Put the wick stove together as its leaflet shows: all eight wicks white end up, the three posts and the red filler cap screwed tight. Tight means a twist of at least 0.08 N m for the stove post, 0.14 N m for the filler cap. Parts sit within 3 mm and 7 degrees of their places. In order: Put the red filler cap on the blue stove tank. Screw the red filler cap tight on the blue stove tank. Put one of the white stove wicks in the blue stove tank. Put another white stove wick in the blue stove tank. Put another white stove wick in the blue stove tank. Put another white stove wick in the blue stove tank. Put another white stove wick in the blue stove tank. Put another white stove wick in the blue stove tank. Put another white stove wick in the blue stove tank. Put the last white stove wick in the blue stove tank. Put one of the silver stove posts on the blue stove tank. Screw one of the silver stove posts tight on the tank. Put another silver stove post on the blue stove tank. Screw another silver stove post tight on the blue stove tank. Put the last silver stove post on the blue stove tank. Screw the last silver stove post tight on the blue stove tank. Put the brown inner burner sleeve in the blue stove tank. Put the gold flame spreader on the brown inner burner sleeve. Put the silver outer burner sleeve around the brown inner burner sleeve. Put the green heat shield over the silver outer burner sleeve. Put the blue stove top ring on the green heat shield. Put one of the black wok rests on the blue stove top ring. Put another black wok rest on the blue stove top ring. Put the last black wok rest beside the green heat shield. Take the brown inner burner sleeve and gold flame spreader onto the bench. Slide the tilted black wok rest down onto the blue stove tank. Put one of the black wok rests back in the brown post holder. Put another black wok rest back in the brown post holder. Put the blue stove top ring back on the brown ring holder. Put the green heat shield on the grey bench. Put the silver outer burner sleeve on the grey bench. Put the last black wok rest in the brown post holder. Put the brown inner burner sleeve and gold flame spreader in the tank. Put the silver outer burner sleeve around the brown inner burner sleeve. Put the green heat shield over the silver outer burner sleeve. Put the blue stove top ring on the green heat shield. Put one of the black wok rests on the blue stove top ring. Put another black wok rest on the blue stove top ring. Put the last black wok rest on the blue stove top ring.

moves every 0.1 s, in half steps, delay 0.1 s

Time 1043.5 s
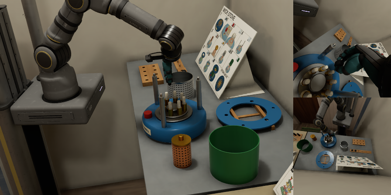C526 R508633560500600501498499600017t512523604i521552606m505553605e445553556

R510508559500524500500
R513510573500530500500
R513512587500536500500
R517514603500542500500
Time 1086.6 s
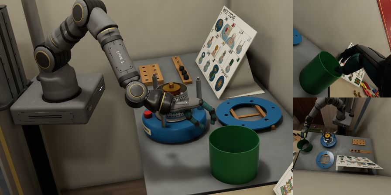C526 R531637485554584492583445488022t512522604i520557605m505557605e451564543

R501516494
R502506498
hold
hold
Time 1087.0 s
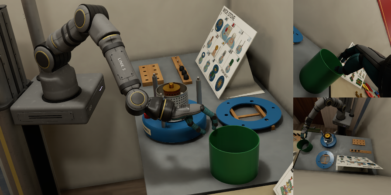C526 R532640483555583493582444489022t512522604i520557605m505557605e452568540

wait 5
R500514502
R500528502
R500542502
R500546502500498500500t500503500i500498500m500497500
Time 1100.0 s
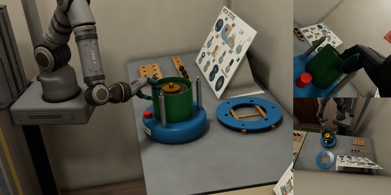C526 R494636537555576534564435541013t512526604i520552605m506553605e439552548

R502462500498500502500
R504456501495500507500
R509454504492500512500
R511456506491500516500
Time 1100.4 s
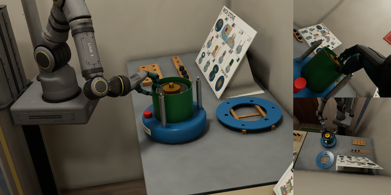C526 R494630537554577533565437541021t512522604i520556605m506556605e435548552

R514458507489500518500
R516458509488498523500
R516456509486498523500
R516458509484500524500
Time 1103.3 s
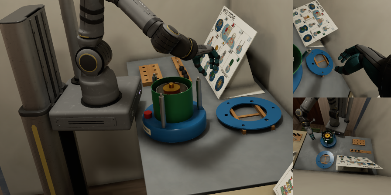C526 R538612525526595517580469551021t512522604i520556605m506557605e456540548

hold
hold
R509502494496500499500
R524506487489502494500
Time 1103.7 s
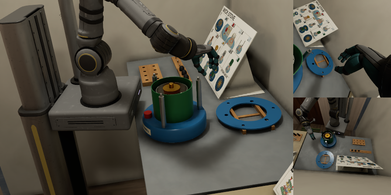C526 R538612525526595517580469551021t512522604i520556605m506557605e456540548

R544512477480504490500
R563516467469506486500
R581522457458508484500
R596526448450512484500
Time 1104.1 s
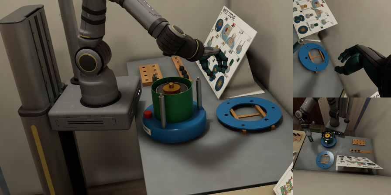C526 R546614520532595504580471553021t512522604i520556605m506557605e460540547

R605532442442514485500e553518489
R606538438434516489500e556522487
R604544436431518493500e562528484
R594552438429520500500e569534486
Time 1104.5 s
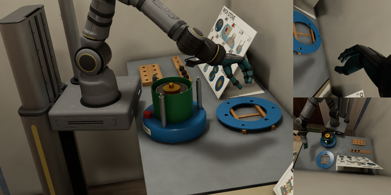C526 R565620509538587468582484555021t512522604i520556605m506557605e469544546

R580562443429524512500e571542486
R557572450432526526500e573548485
R532576455439528541500e571554486
R504572460453526552500e563552487
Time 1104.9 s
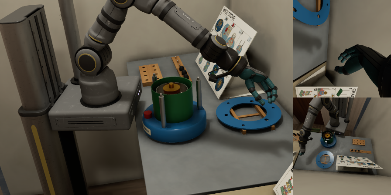C526 R577631498524568431589513544021t512522604i520556605m506557605e482551543

R480568469473522558500e553550491
R465564487494514560500e544544493
R462562512510504561500e535542493
R465562538524492560500e533540491
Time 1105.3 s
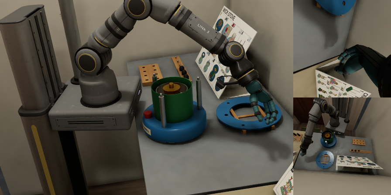C526 R573643493493560420582549529021t512522604i520556605m506557605e491559541

R471560561538482556500e531540492
R479554580548472547500e527536493
R490546592555466538500e525536493
R499536598556460527500e521536494
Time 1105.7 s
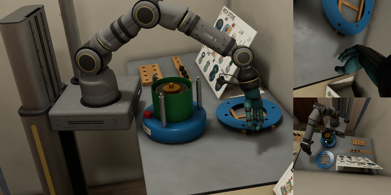C526 R568654504480571433558564550021t512522604i520556605m506557605e497566540

R505524597556458517500e519532494
R510514592555460509500e515530493
R512504581549464502500e515526493
R514500569542468498500e511522494
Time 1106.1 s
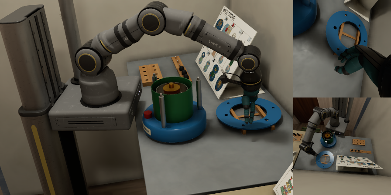C526 R569659522485588455535547581021t512522604i520556605m506557605e500572539

R513496553534474495500e507516496
R509496537524482495500e505512497
R506496519514492497500e502506498
Re500504498
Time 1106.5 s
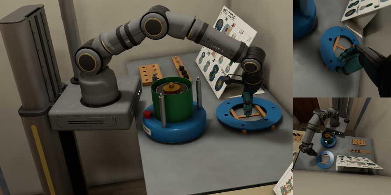C526 R571658532493596472523529593021t512522604i520556605m506557605e502575538

R500498500502500500500
hold
hold
hold
Rt500496500i500504500m500504500
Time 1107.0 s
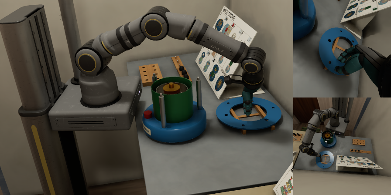C526 R571658532493596473523528593021t512522604i520556605m506557605e502575538

Rt500490500i500510500m500510500
Rt501485500i500515500m500515500
Rt501486500i500514500m500513500
hold
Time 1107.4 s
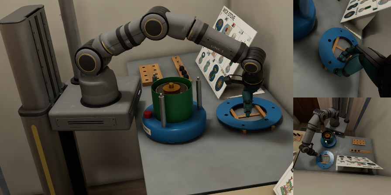C526 R571658532493596473523528593043t513512605i520568605m506568606e502575538

hold
Rt500498500i500501500
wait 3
R500512500
R500524500
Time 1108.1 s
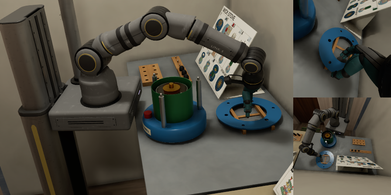C526 R571658532493596473523528593056t513505604i520574605m506573605e502575538

R500538500502498498500
R500544500
R500544500
R500540500t500503500i500497500m500497500
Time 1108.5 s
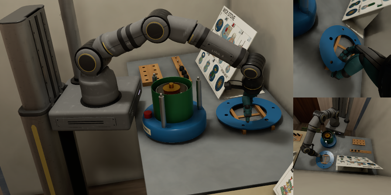C526 R572664532494596474522527594056t513505604i520574605m506573605e503578537

R500530500t500506500i500495500m500495500
R500524498i500495500m500495500
Rt500505500i500495500m500495500
Rt500505500i500495500m500495500
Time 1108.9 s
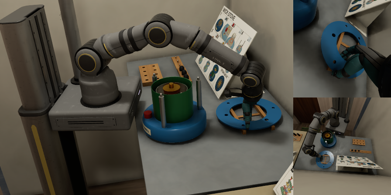C526 R572670532494596474522527594047t513509604i520570605m506569606e504581537

R500500500t500499500i500495500m500494500
Rt500499500i500495500m500494500
Ri499500500m500494500
Ri500501500m500494500
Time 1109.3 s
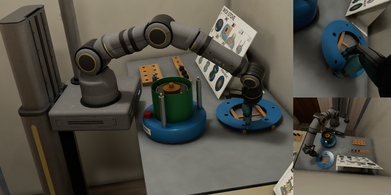C526 R572671532494596473522527594041t513509604i520565605m506563606e505582537

Rm500494500
Rt500505500i500497500m500498499
Rt500511499i500494499m500497498
Rt501517498i499492499m499495497
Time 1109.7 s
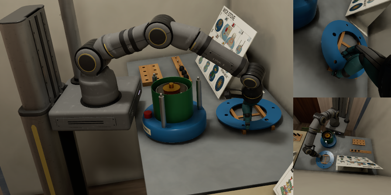C526 R572671532494596473522527594040t513509604i520565605m506559606e505582537

hold
Rt501516498i499492499m499492498
hold
hold
R500494498
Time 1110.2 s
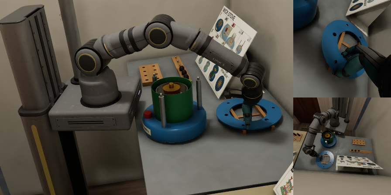C526 R572671532494596473522528593035t513513604i519562605m505558605e505582537

R500488498
R500480498
R500472500
R498468500
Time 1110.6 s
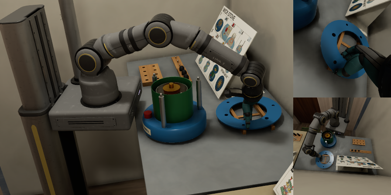C526 R572669532494596473522528593032t513514604i519562605m505557605e504581537

R500466500
R500470500
R500476500
R500482500504500499500
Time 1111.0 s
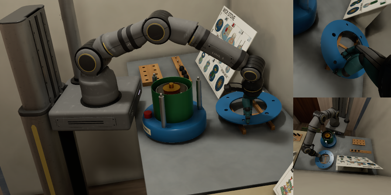C526 R572664532494596473522528593032t513514604i519562605m505557605e503578537

hold
hold
hold
hold
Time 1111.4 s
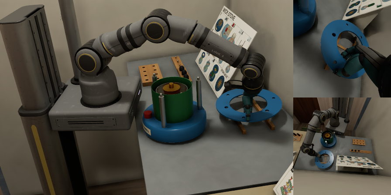C526 R572662532494596474522527594032t513514604i519562605m505557605e503577537

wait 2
R496484499
R492470500
R487454498
R484444499
R481430498
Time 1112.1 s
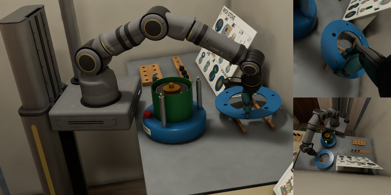C526 R571659532495596474522527594032t513514604i519562605m505557605e501574537

R477420498500500502500
R473408497
R471402498
R469402496
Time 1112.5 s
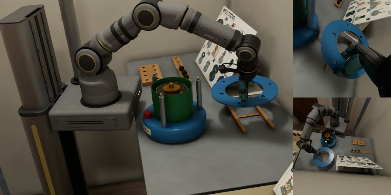C526 R567646532494596473522528594032t513514604i519562605m505557605e496566538

R465408497
R454424495
R446440494500502502500
R431458493
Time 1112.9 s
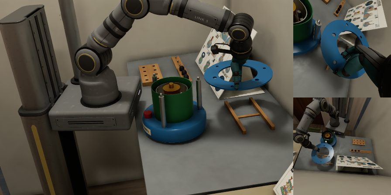C526 R561630531494596473522528593032t513514604i519562605m505557605e488557540

R417472494
R402482491500500502500
R390488489498500502500
R382492489
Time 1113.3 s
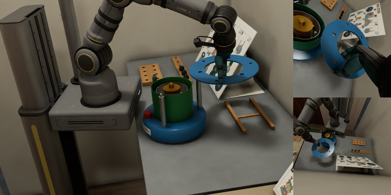C526 R547624530493596472523529593032t513514604i519562605m505557605e477548542

R378492490498502502500
R382492491
R390492491499500504500
R403494493
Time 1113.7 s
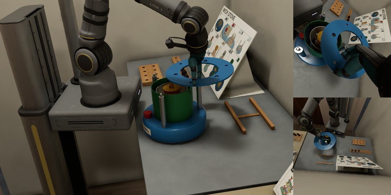C526 R526623528492595470523531592032t513514604i519562605m505557605e461541548

R415496493499500504500
R429498494
R442500493
R458504496
